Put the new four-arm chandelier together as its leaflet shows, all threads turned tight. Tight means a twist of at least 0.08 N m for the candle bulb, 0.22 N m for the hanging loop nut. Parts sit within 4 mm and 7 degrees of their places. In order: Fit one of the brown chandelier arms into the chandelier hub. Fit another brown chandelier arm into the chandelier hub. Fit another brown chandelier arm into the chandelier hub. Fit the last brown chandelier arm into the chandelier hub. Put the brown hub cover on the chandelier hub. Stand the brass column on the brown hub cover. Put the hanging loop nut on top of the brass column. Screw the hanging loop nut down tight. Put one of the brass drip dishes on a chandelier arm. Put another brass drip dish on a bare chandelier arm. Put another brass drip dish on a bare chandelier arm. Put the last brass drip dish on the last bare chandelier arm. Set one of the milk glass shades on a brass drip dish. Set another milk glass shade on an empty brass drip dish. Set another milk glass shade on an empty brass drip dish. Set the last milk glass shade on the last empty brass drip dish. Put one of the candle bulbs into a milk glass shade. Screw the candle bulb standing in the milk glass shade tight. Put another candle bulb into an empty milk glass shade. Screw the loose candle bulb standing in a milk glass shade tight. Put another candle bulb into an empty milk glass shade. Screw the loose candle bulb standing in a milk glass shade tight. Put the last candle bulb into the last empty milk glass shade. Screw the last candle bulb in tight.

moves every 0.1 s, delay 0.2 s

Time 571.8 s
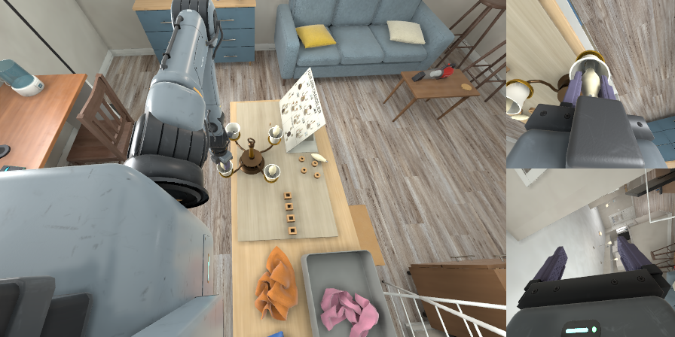C563 R617564145598482504516595526094e510517114 L465710356499600500428500569033e466567377 E585563

L502501500500555499500e506502500
L502501500499555499500
L502501500499555500500
L502501500499555500500
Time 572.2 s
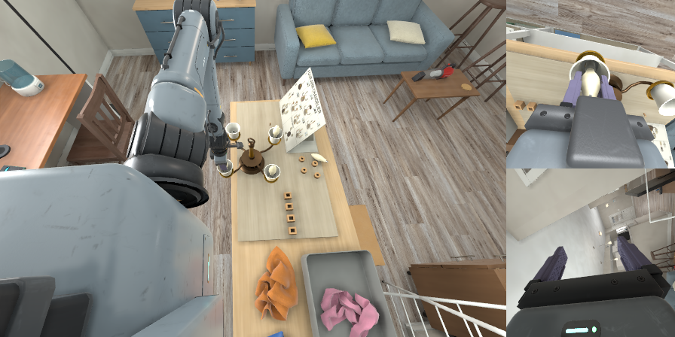C563 R617564145598482504516595526094e510516114 L465710356500600501503499600033e468567377 E585563

L501501500499555500500
L501501500499555500500
L501501500500552500500
L501501500500534500500
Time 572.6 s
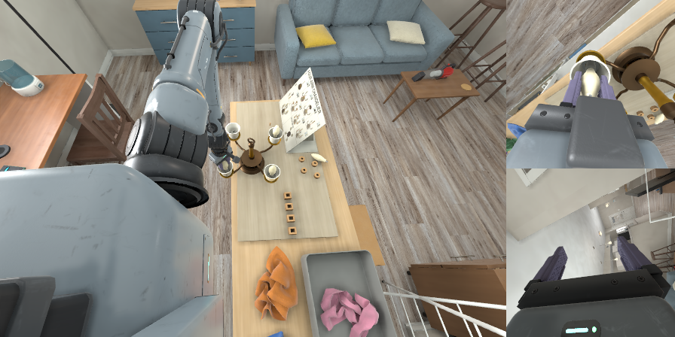C563 R617564145598482504516595526094e510517114 L465711356500600500577500564033e469567377 E585563

L500500500
hold
hold
L500500500500500500512
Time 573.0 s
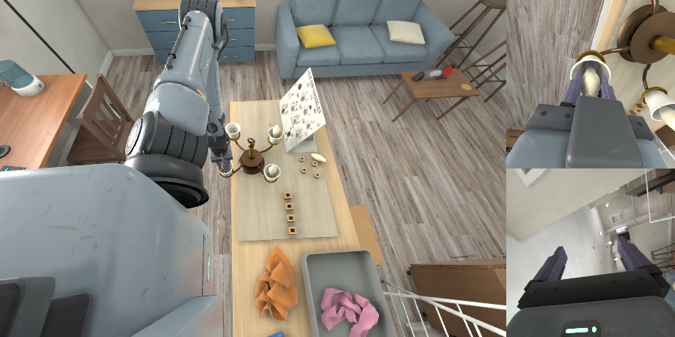C563 R617564145598482504516595526094e510517114 L465711356500600500598500518033e470568377 E585563

hold
hold
hold
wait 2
L500500500500490500500
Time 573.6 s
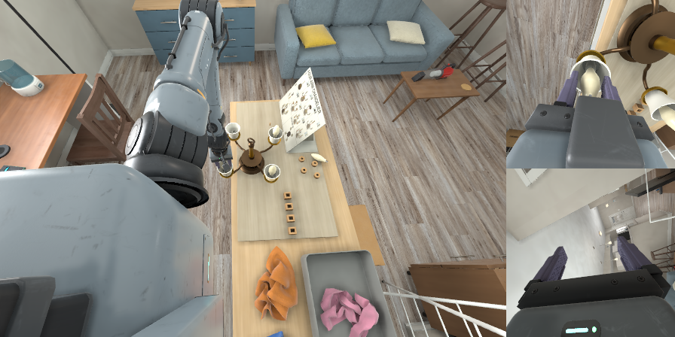C563 R617564145598482504516595526094e510517114 L465711356500600500598500518045e470568377 E585563

L500500500500468500500
L500500500500451500500
L500500500499446500500
L500500500499445500500
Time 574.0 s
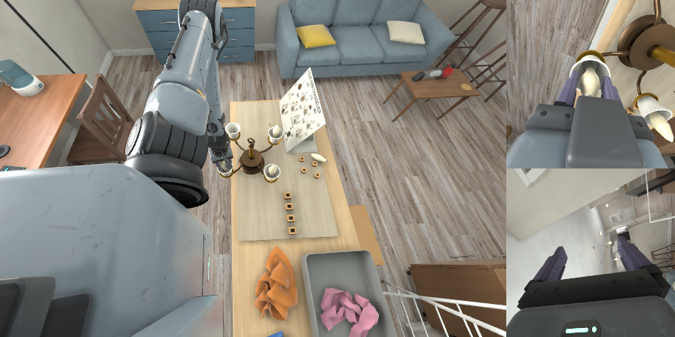C563 R617564145598482504516595526094e510517114 L465711356500600500592500540045e469568377 E585563

L499500500500445500500
L500500500500445500500
L500501499500445500500
L500500500500445500500
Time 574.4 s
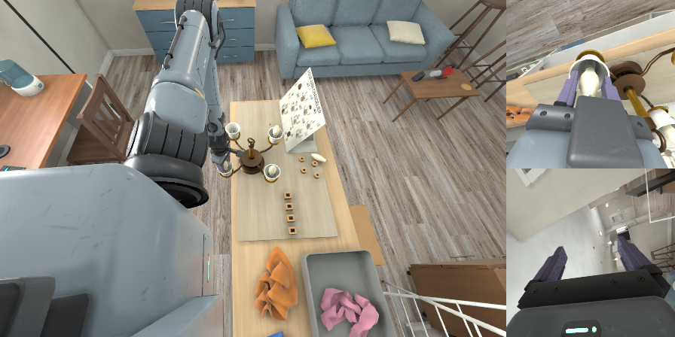C563 R617564145598482504516595526094e510517114 L465711356500600500532500595045e468567377 E585563

L500500500500445500500
L500500501500446501500
L500500500500446500500
L500500500500445500500
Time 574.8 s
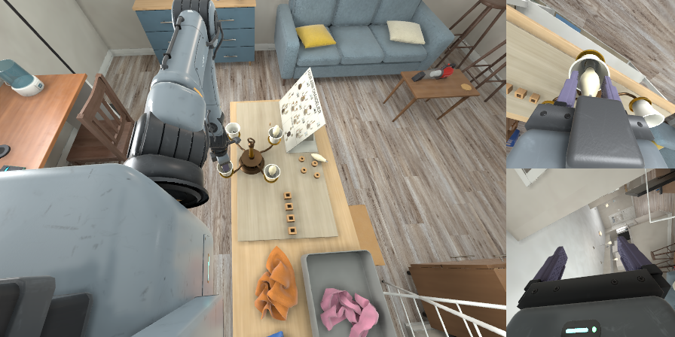C563 R617564145598482504516595526094e510517114 L465711356500600500450500587045e466567377 E585563

L500500500500445500500
L501500500500445500500
L500500500500445500500
L500500500500445500500
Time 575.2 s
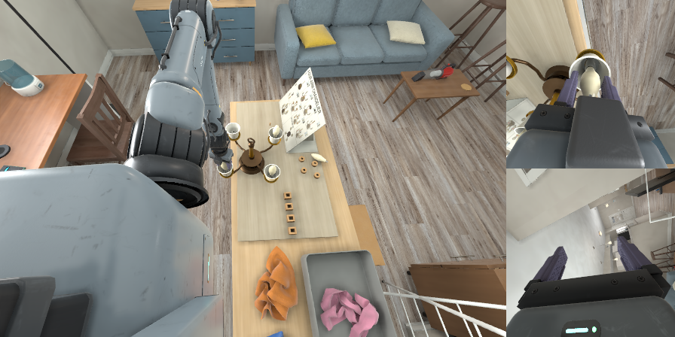C563 R617564145598482504516595526094e510517114 L465711356500600500402500521045e465567377 E585563

L499500500500446500500
L500500500500446500500
L500500500499445500500
L500500500499445500500
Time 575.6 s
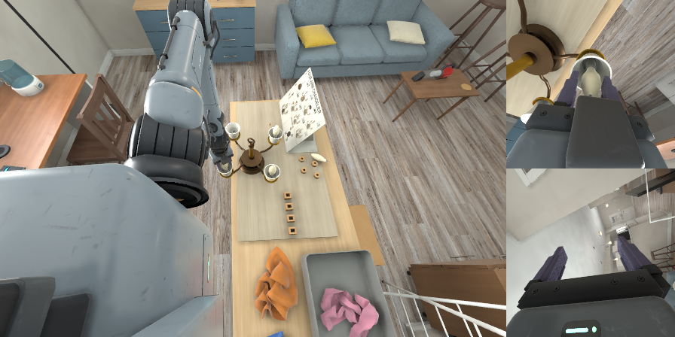C563 R617564145598482504516595526094e510517114 L465711356500600500419501442045e464567377 E585563

L500500500500445500500
L500500499500445500500
L500500499500445500500
L500500500500445500500
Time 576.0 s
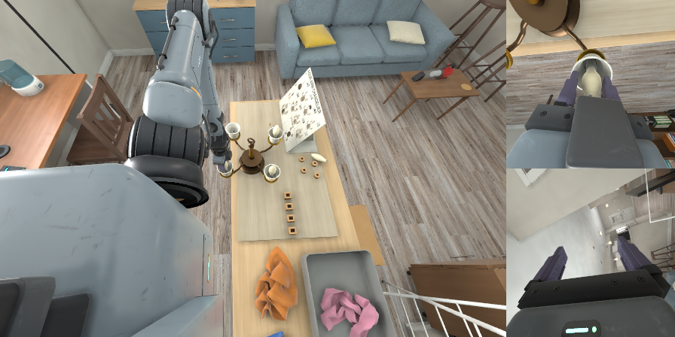C563 R617564145598482504516595526094e510517114 L465711356501600500489500401045e463567377 E585563

L500500500499445500500
L500500500499445500500
L500500501500446500500
L501500500500456500500
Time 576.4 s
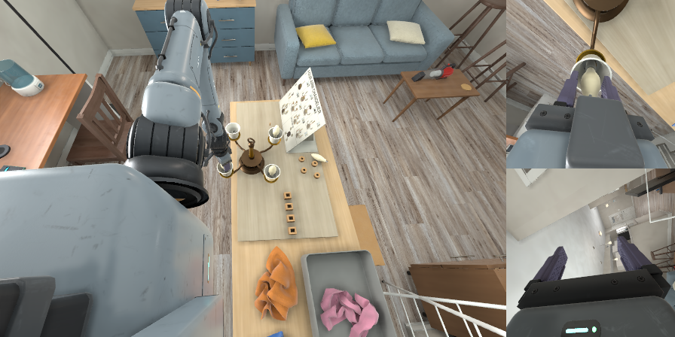C563 R617564145598482504516595526094e510517114 L465711356500600500567500426045e462567377 E585563

L500500500500477500500
hold
L500500500
hold
